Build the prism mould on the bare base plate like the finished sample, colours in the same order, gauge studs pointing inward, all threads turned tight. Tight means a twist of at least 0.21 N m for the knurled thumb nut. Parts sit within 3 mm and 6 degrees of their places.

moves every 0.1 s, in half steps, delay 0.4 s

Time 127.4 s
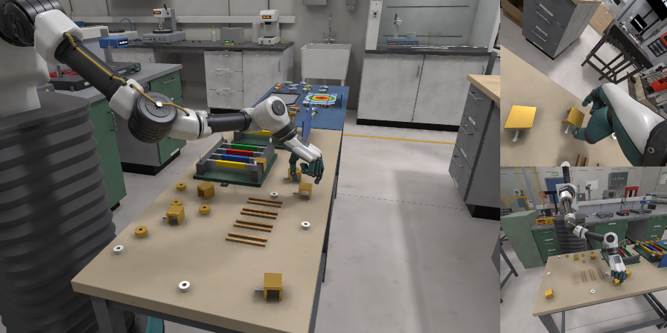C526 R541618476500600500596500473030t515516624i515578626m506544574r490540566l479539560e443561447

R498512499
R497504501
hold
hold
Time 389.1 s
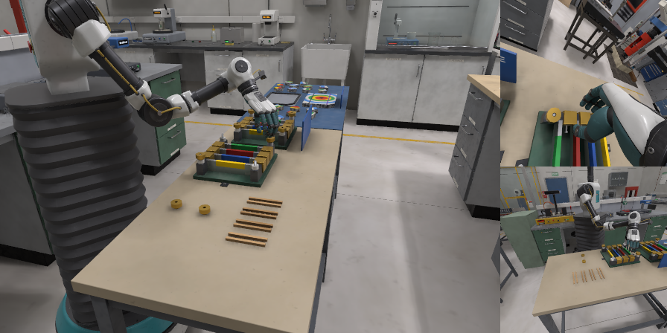C526 R513602534500600500576500435040t515519625i521574626m504575626r488575622l472577609e423578519

B465464520
B465464520
B467466520
B468467519
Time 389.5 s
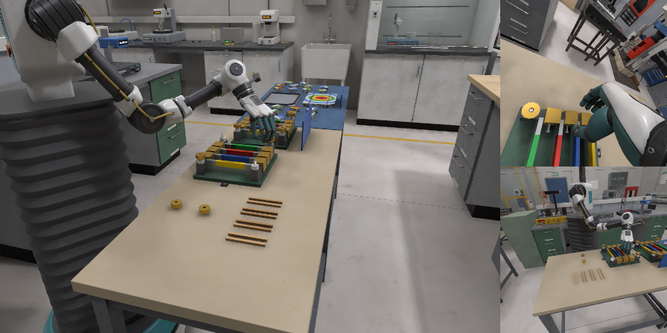C526 R509602522500600500580500440040t515519625i521574626m504575626r488575622l472577609e421578503

B470469517
B473471516
B476475514
B479478512
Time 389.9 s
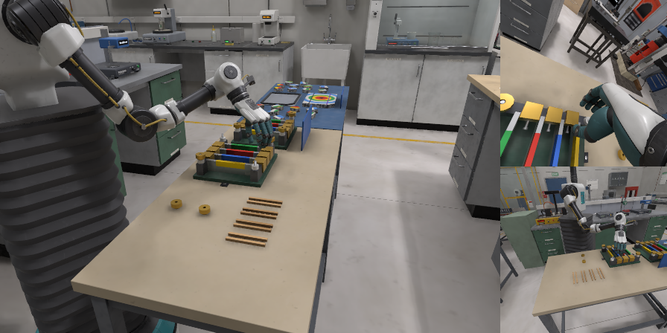C526 R506602511500600500583500445040t515519625i521574626m504575626r488575622l472577609e419578487

B482483510
B487487508
B490490506
B495494503
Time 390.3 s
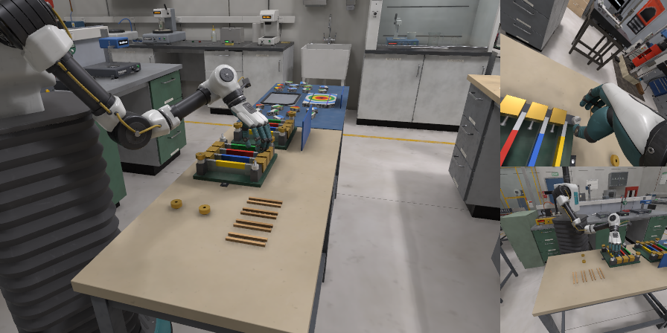C526 R505602501500600500586500449040t515519625i521574626m504575626r488575622l472577609e418578473

hold
hold
hold
hold
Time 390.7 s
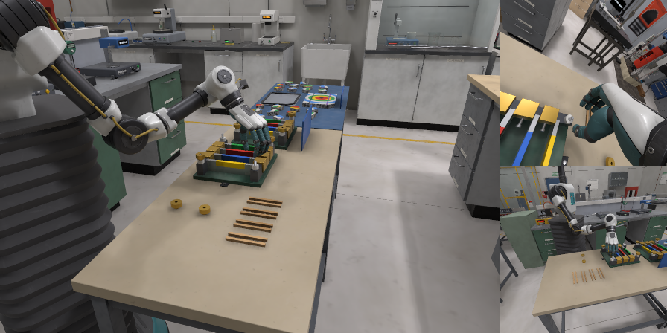C526 R504602496500600500587500451040t515519625i521574626m504575626r488575622l472577609e418578467

hold
hold
R489498488500498500500t500499500i500501500m500501500r500502500l500501500
R478502479500496500500
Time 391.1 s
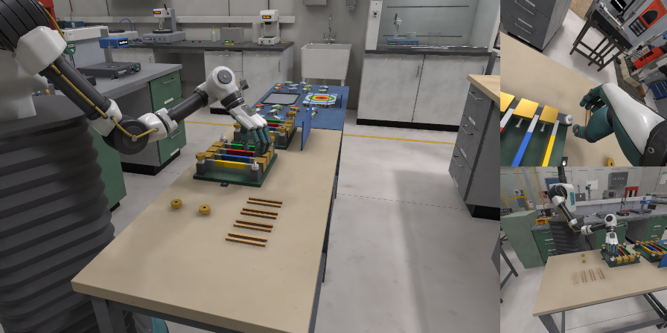C526 R504602497500600500587500451040t515519625i521574626m504575626r488575622l472577609e418578466

R461510460500494500500r500501500l500501500
R447516441500492500500
R434524421500488500500
R424530410500486500500
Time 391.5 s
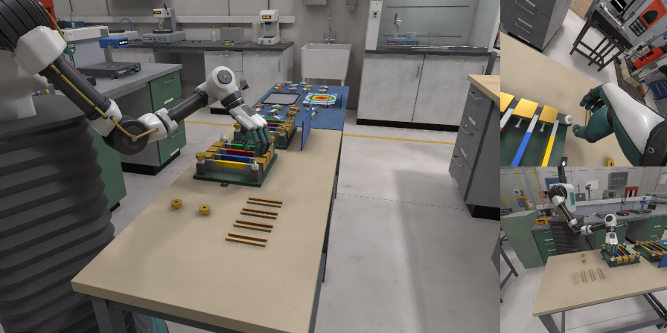C526 R503602496500600500587500451040t515519625i521574626m504575626r488575622l472577609e418578465

R420534408500486500500
R422538409500488500500
R423540412500488500500
R430540419500488500500
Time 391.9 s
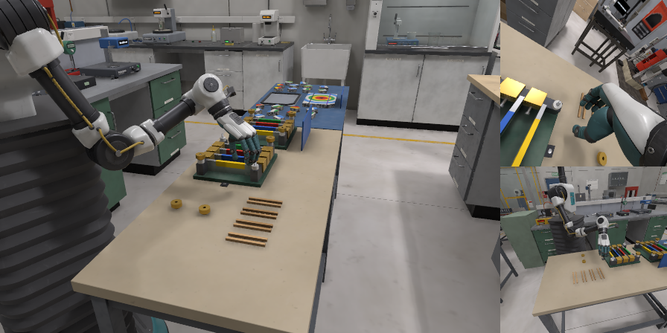C526 R494606484500600500590500456042t515518624i521575626m504576626r488576622l472578609e409585452

R442538434500490500500
R458534453499492502500
R475524475
R489516491
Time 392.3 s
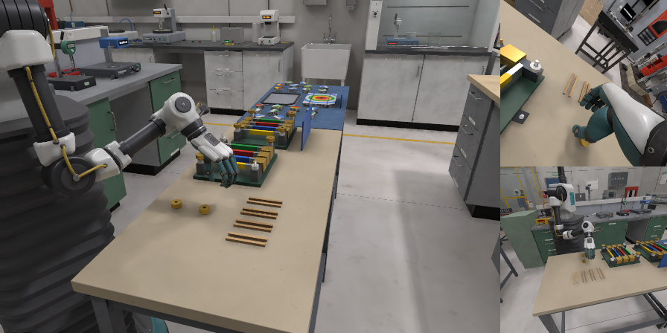C526 R478614466500600500594500465042t515518624i521575626m504576626r488576622l472578609e394589426

hold
hold
hold
R499498502
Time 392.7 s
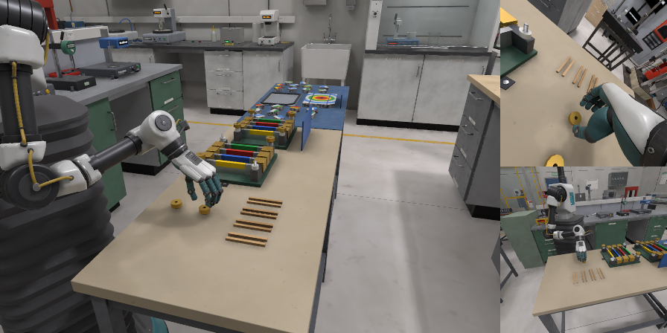C526 R469621455500600500596500471042t515518624i521575626m504576626r488576622l472578609e386585409

hold
hold
R501498503
R501498506
hold
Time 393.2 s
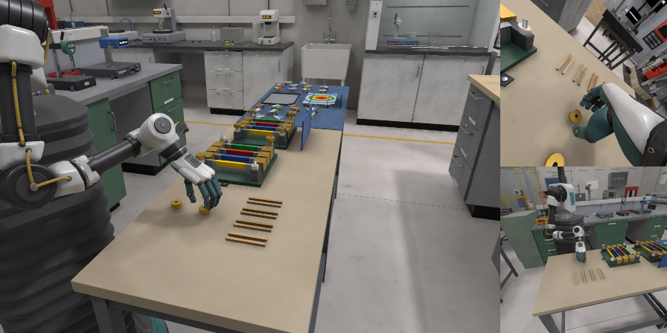C526 R468622454500600500596500470042t515518624i521575626m504576626r488576622l472578609e385585409

hold
hold
R500504504
R500512504
R500522504
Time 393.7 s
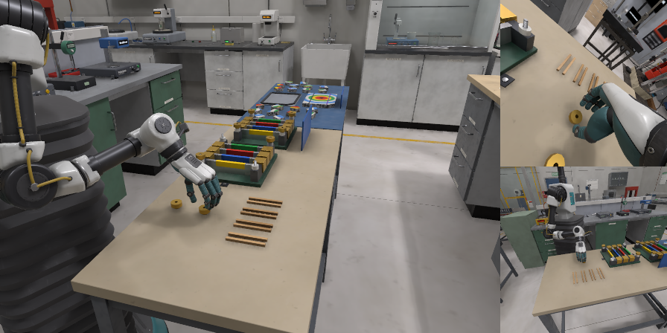C526 R469622455500600500596500470042t515518624i521575626m504576626r488576622l472578609e385585409

R500526504
R500520504
R501512503
hold
hold
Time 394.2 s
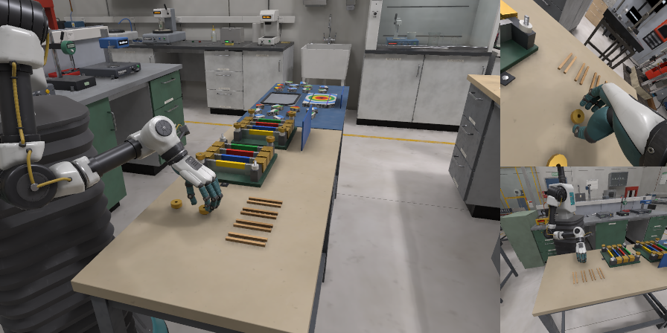C526 R469625455500600500596500470042t515518624i521575626m504576626r488576622l472578609e384585410

R499498502
hold
hold
Rt500506500i500493500m500489500r500489500l500489500
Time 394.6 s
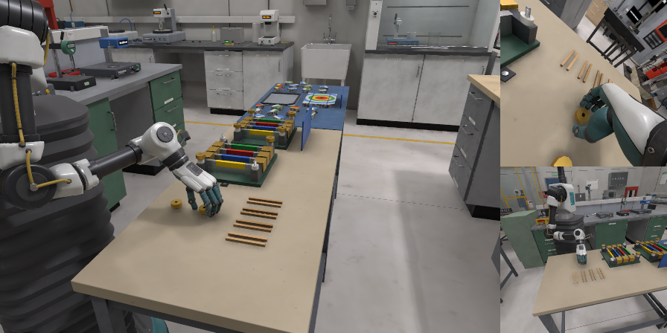C526 R469628455500600500596500470042t515518624i521575626m504576626r488576622l472578609e383586411

hold
Rt500505500i500493500m500494500r500495500l500496500
Rt500505500i500495500m500497500r500497500l500498500
hold
Rt501505499i500496499m500497499r500493500l500493500
Rt501514496i500491497m500495498
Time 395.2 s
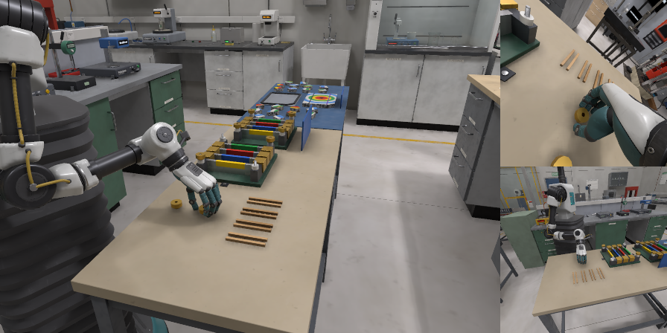C526 R469628455500600500596500470031t515523625i521570626m504568626r488568622l472569609e383586411

Rt502519494i500489496m500494497
R501490503t501515496i500491497m500496498
R501480506500496500500i499490497m500494498r500498500l500498500
R507468511499484497500
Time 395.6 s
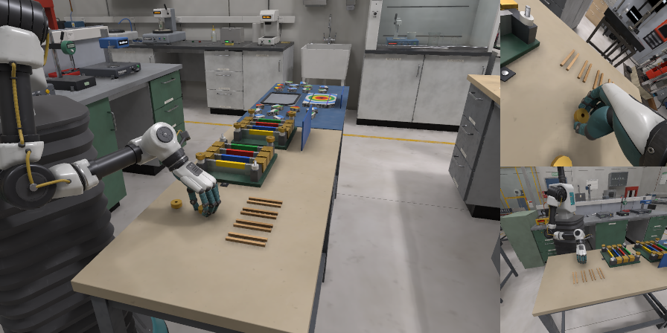C526 R469628455500600500596500470026t515525625i521566626m504566626r488564622l472566610e383586411

R512462519498470499500
R522456530500454500500m500495499
R531456541500438500500
R537460547500426500500t501512497i500491498
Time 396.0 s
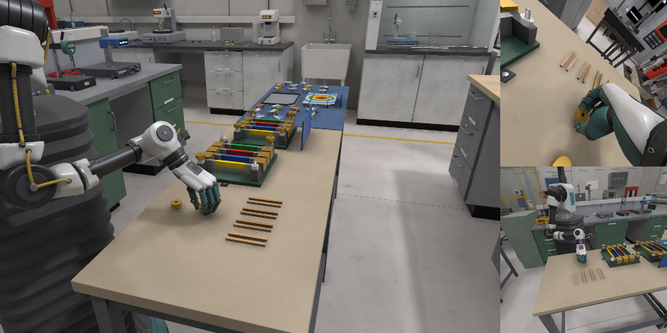C526 R469627456500600500596500471024t515527624i521566625m504565625r488560622l472562610e384586411

R539466550500420500500t501511497i500492498m501496498
R539468550500420500500t500510498
R538468549502424501500t500509498i500493499m501497499
R534468547502428501500
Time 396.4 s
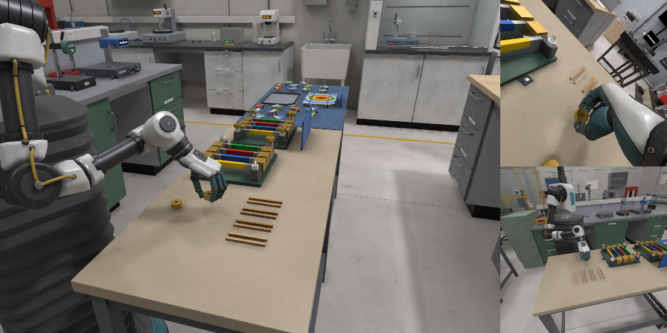C526 R473619461500600500600500501023t515527624i521566625m503565626r488558622l472561609e391583405

R532472543500434500500t500508498
R531474541500438500500t501507499i499494499
R529476537500442500500t501505499i499495499m500497499
R527476536502446501500t501504499i499496498m500498499
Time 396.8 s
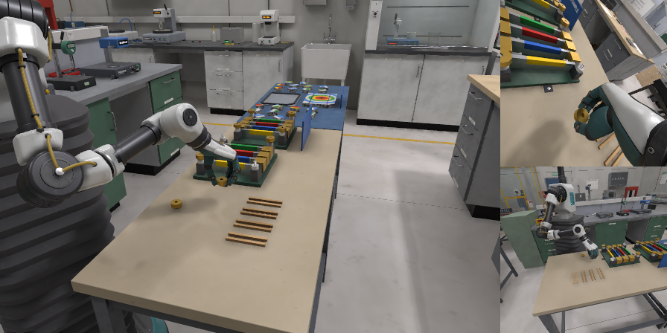C526 R481613470500600499584500554024t515526624i521566626m504565625r488558622l472561609e409574396

R526478535502448501500t500504499
R527478533500448500500t500503499i500498499
R525482532500448500500t501508499i500496500
R524484534501446498500t501512497i500494499m500498499
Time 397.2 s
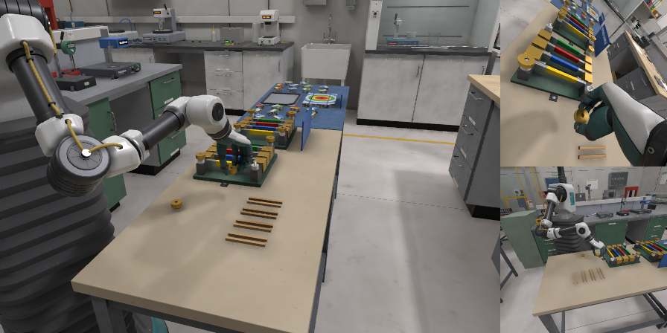C526 R488608478500600499553501585025t515525624i521565626m504565626r488558622l472561609e423568398

R524488534501446498500t501515497i500492498m500496499
R526490535500446500500t501512498m500496499
R526492535500446500500t501510498i499493498
R524494534500448500500t501508498i499494498m500497499
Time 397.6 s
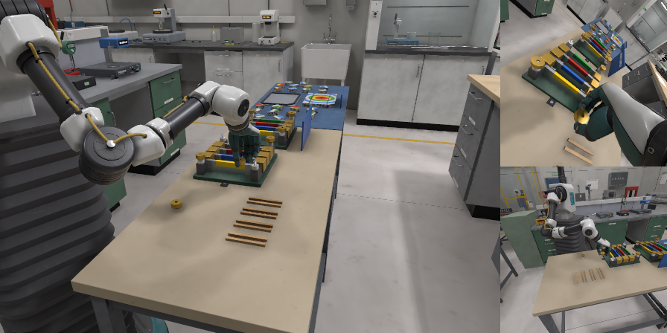C526 R493605484500600499519501598025t515525624i521565626m504564625r488558622l472561609e432568409

R522498530498450499500t501506498i499495498m500498499
R516502524499460497500t500505499i500496499
R510506518501470498500
R505508508500484500500t501510498i500494499
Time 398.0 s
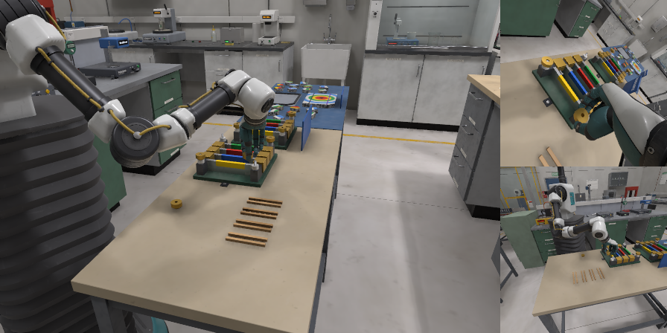C526 R499604491500600500481500598024t515526624i521565626m504564626r488558622l472561609e440567427

R501506503500494500500t501512497i500493498m500497499
R496504500t501511498r500499500l500499500
Rt501509498
hold
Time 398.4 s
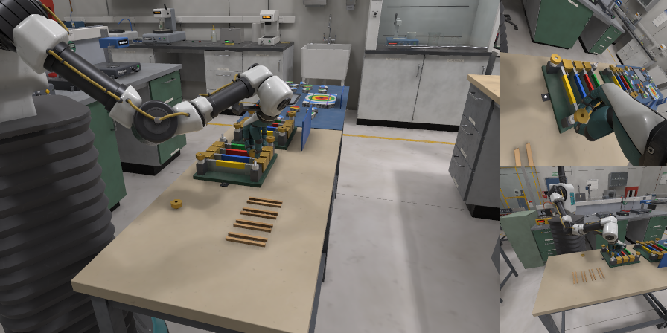C526 R503605496500600500453500588025t515525624i521565626m504564625r488558622l472561609e445563444

hold
Rt500508498
Ri499494499
R497494498
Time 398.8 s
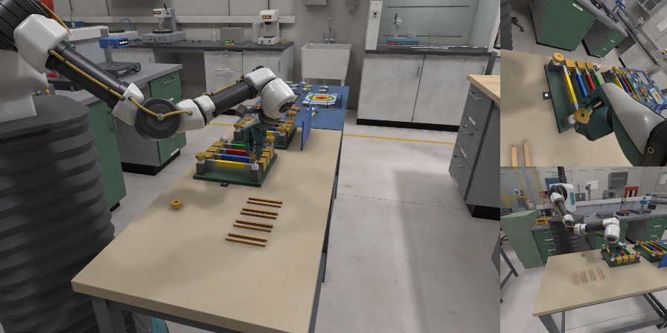C526 R503606497500600500451500587024t515526624i521565626m504564625r488558622l472560609e446562446

R495494497t501510498
hold
Rt501508498
Rt501507499
Rm501498500
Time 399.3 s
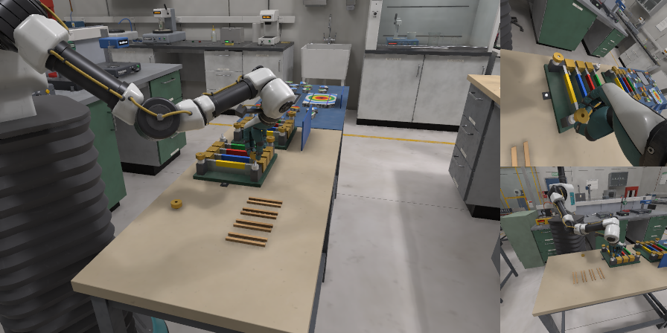C526 R503606497500600500451500587024t515525624i521565626m504564625r488558622l472560609e446562446

R497496501t501506499i500495499
R498498503
R500504504499498502500t500505499i500496499
R500508504t500504499
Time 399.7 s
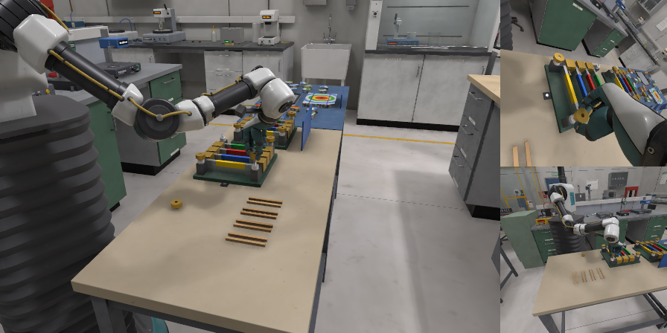C526 R503606496500600500451500587024t515525624i521565626m504564625r488558622l472560609e446562445

R498508503501500503500i500497499m500499499
R497506501t500503499
Rt500504499
Rt501508499i499496499m500498500
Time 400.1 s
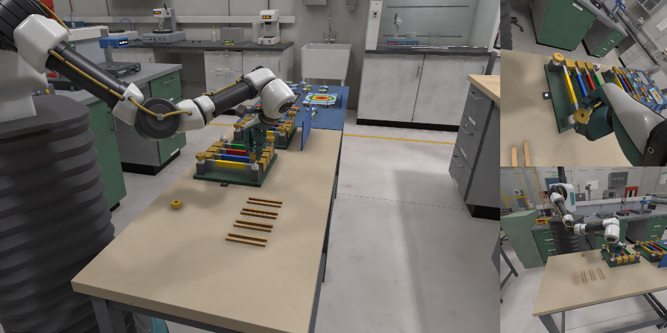C526 R503607497499600500451500587025t515525624i521565626m504564626r488558622l472560609e446562447

Rt501512498i499494498m500497499
R497496501t501513498i499493498
Rt501510498
Rt501507499i500494499
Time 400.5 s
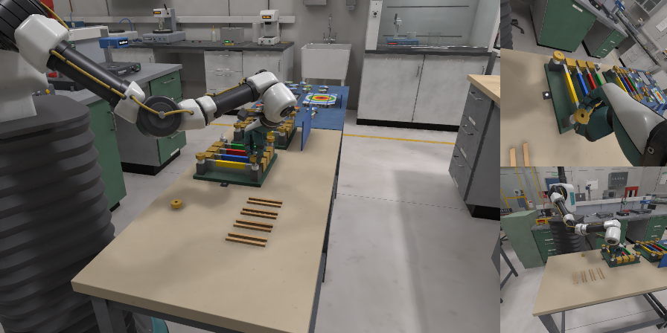C526 R503609497498600500451499587026t515524624i521565626m504564625r488558622l472560609e446561448

R496500500t501505499i500495499m500498499
R496504500499500497500t500504499i500496499
R496506500t500504499m500499500
R497504501500506496500t500504499i500497499
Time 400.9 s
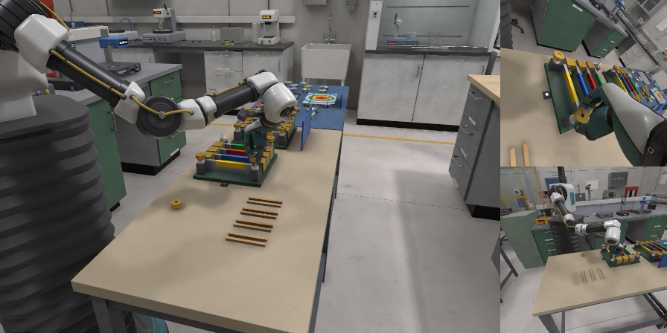C526 R504609497498600500451499587024t515526625i521565626m504564626r488558622l472560609e446561448

R497502501501536498500
R497498501501568498500t501505499
R497498501500588500500t501507499i499497499m500498499
R497498501500592500500t502509499i499496499
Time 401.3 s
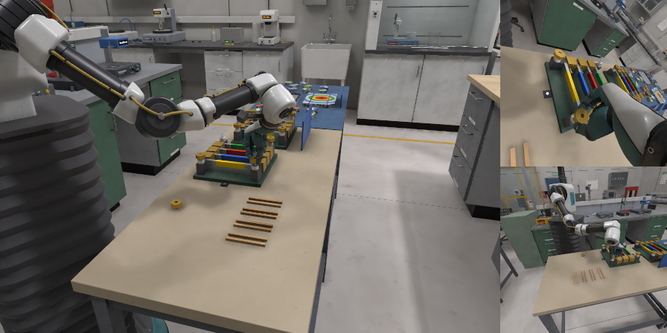C526 R503610497499600500451500587025t515524625i521565626m504564625r488558622l472560609e446562448

R497498501500594500500i499495499
R497498501501594498500m500497499
R497498501501596498500t502506499i500495499m500497499
R497498501500598500500t502505499i500496499m500498499
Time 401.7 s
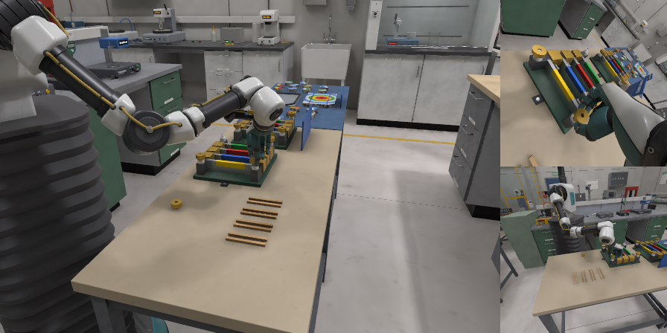C526 R504611497500600500487500599025t514524624i521565625m504564626r488558622l472560609e439569437

R498498499500602500500t502504499
R498498499498608499500
R498498499498614499500t502503499i500497499
R498498499498614499500
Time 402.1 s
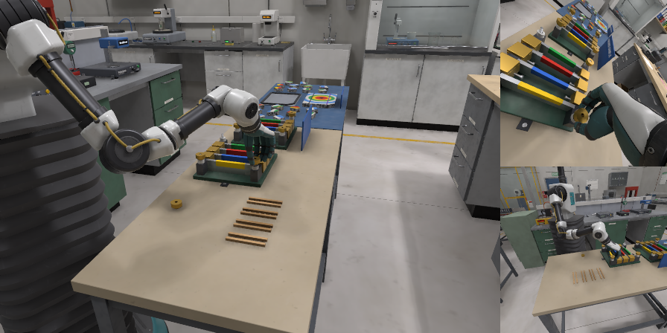C526 R504611497500600500551500586024t514525625i521565626m504564626r488558622l472560609e428577432

R497498498498616499500t502505499i500496499
R497498498498618499500t502510499i499494499m500497500
R497498498497616501500t502513497i499492498m500496499
R496498500497614501500
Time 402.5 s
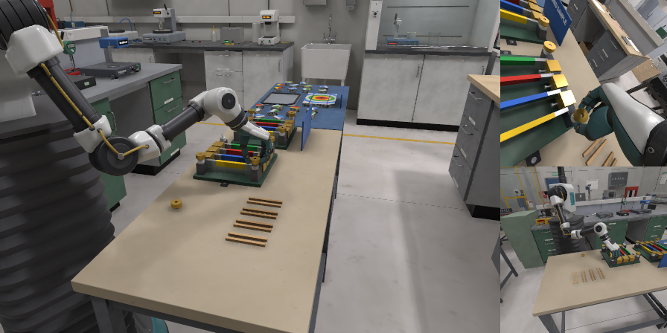C526 R504611497500600501596500529025t515525624i521566626m504564625r488558622l472560609e417583446

R496498500497612501500t501509498i500493498m500498499
R496498500500612500500t500507499i500494499
R497496498500606500500t500505499i500495499m500499500
R497496498500596500500t501504499i499496499
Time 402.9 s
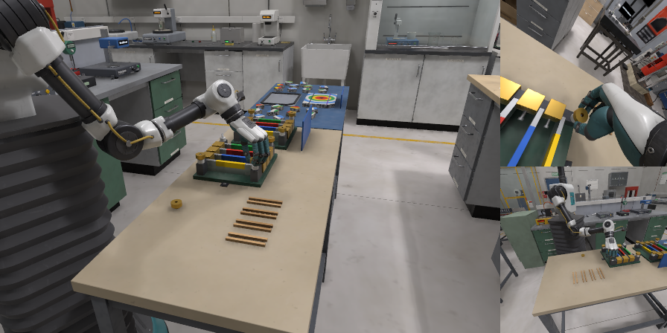C526 R504611497500600501587500451024t515526625i521565626m504563625r488558622l472560609e417579464

R495496497500564500500
Rt501504499i499497499
Rt502505499
R496496500t501508499i500497499
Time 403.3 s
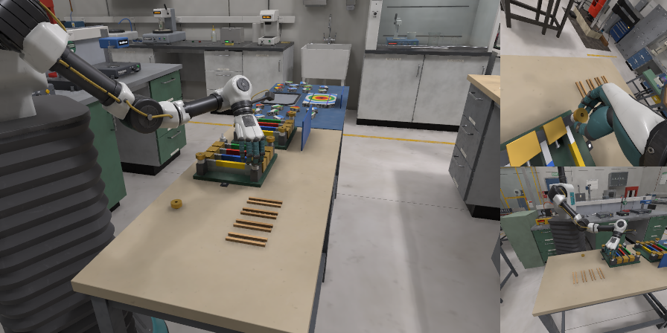C526 R504611497500600500527500404024t515525624i522565626m504563625r488558622l472560609e428565478

Rt501510498i500496499
Rt500505499i500498499
R497496501500502500500t500499500i500499500
R497498501500486500500t500497500i500502500m500502500r500502500l500502500
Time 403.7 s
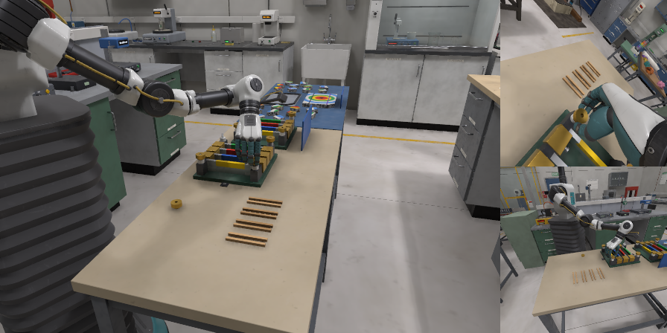C526 R504611497500600500499500400025t515524624i521565625m504563626r488558622l472560609e434558482

R498498503500452500500t500495500i500504500m500505500r500505500l500505500
R497500505500420500500t500495500i500505500m500505500r500506500l500506500
R496498502498406499500t500499500m500504500r500504500l500504500
R496498500498400499500
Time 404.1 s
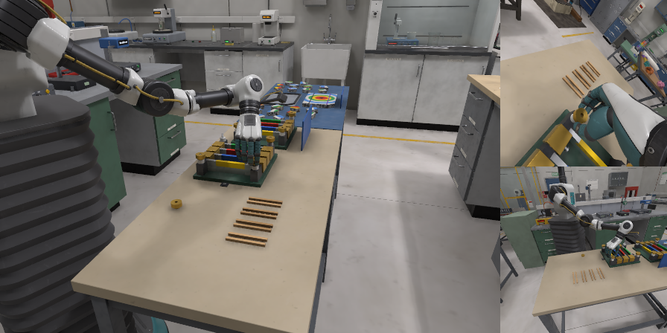C526 R504611497500600500499500400026t515523624i521566626m504563626r488558622l472560609e434558482

R496496500500400500500i500501500m500504500r500504500l500504500
R496498500500398500500t500501500r500509500l500509500
R498496499500396500500t500501500
R498496499500396500500t500501500
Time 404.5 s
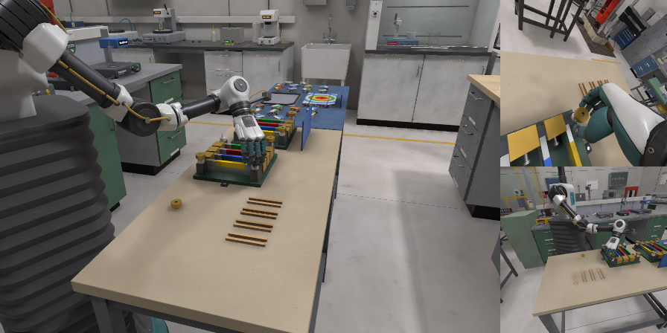C526 R504611497500600500552500415035t515519624i521571626m504568626r488563622l472566610e425569476

R497496501501394498500t500501500r500501500l501501500
R496498500501394498500t500501500
R497498498500394500500
R498496499500396500500
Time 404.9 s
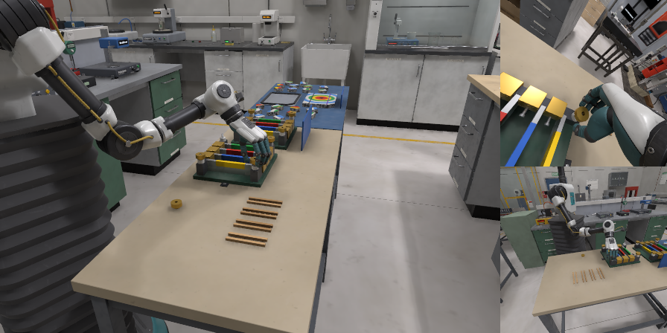C526 R504611497500600500596500470036t515521624i521571626m504572626r488572622l472574610e415581462

R498496499502400501500
R497496501501404503500
R498496499499408502500
R500496500499412502500
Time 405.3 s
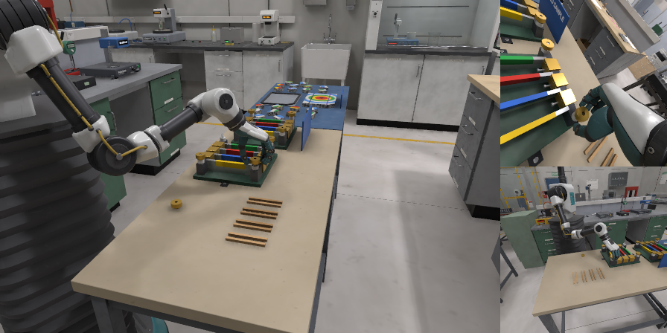C526 R503612497501600499590500543035t515522624i521572626m504572626r488572622l473574610e417584445

R500498500501414503500
R500496500501416503500
R498496499502418501500
R498496499502416501500
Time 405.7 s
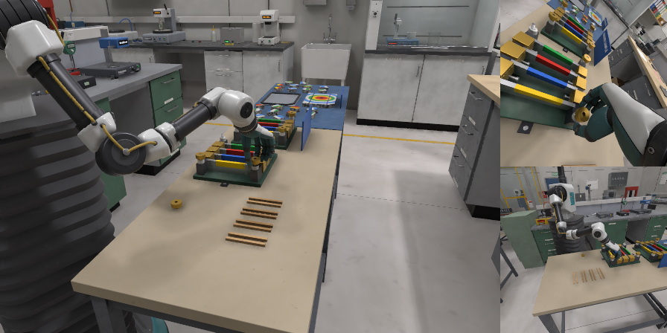C526 R503611497501600499545500589035t515522624i521572626m504572626r488572622l473574610e427578432

R498496499500416500500
R498494503500430500500
R496494502500462500500
hold
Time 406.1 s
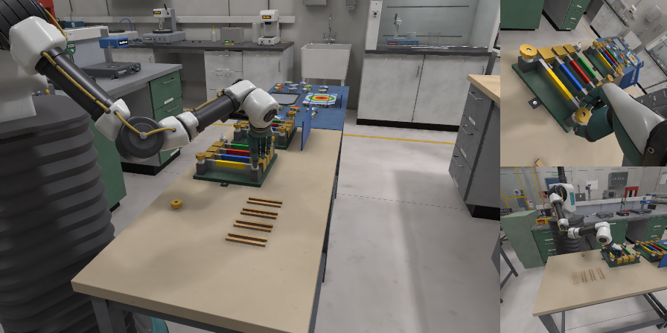C526 R504612497501600500487500599035t515522624i521572626m504572626r488572622l473574610e438570435

hold
hold
Rt500505500i500494500m500495500r500495500l500497500
R497498501500502500500m500494500
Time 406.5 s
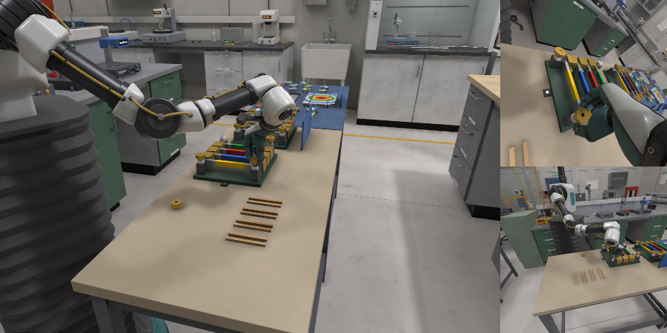C526 R504612497500600500450500587035t515522624i521571626m504572626r488572622l473574610e445562447

Rt500505500i500495500m500494500r500495500l500496500
Rt500502499i500498499m500499499r500494500l500492500
R498496499t500509498i500495499m501499499
Rt501516496i499492498m501497499
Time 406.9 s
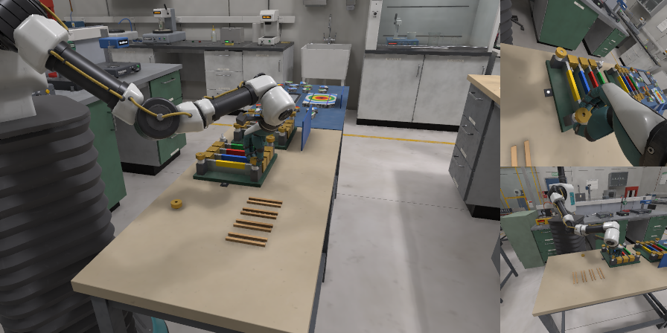C526 R504611497500600500450500587030t515524624i521568626m504569626r488569622l473573610e445562447

Rt501517495i499491497m500496498
R497496501500506500500i499490497m500495498
R497496501498532499500i500489497m500494498r500498500l500498500
R497496501498560499500t501515496
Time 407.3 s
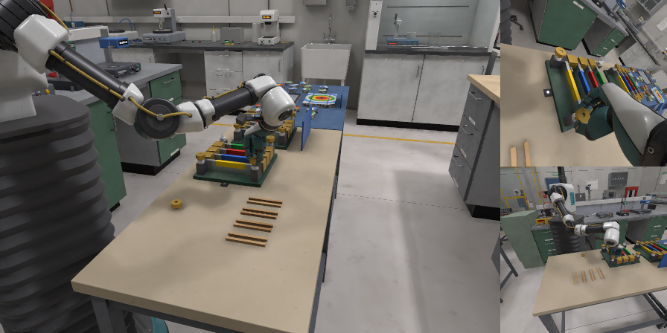C526 R504612497500600500451500587025t515527624i521566626m504567625r488563622l473565610e445562447

R497496501500580500500t501518495i499488497
R498496499501584498500m500494498
R498496499501582498500t501517495
R497496501500584500500t501515496i499489497
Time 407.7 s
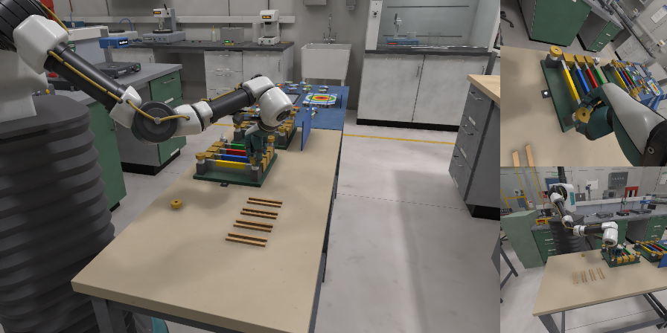C526 R504612497500600499463501593023t515528624i522566625m504567625r488561622l473563610e444564445

R497496501500584500500t501514496i499489497
R497496501500588500500t501513496
R498496499500590500500t501512497i499490498m501495499
R498496499498594499500t501511497i499491498
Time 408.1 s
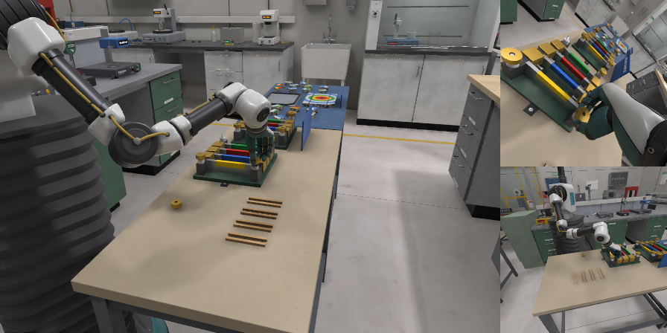C526 R503612497500600500520500598023t515529624i521566626m504567625r488560622l473562610e435572432

R498498499498600499500
R498498499498604499500t500509498i499492498m500495499
R498498499498606499500t500508498m500496499
R498498499497606501500t500507498i500493498
